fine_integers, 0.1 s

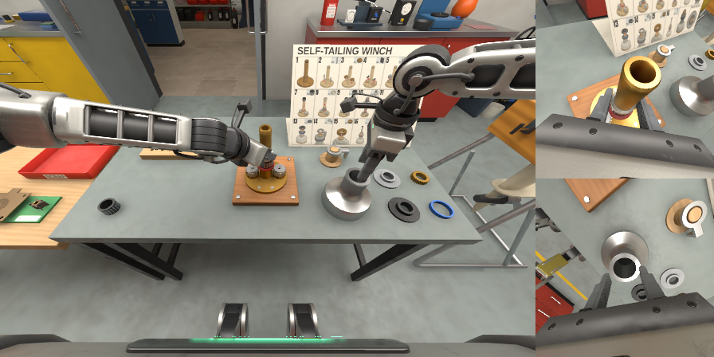R 418 -233 156, 0 0 -100, 94 -34 0, 49. L 499 7 129, 57 -48 -67, -65 -76 0, 41. Base. Head 0 50. Camera 117 0 469, 64 0 -77, 0 -100 0
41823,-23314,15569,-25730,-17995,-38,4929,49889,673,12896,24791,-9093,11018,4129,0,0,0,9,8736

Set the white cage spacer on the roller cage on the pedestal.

41823,-23325,15557,-25729,-17994,-38,4929,49870,687,12505,24794,-9077,11012,3147,-4,3,4,3,8731
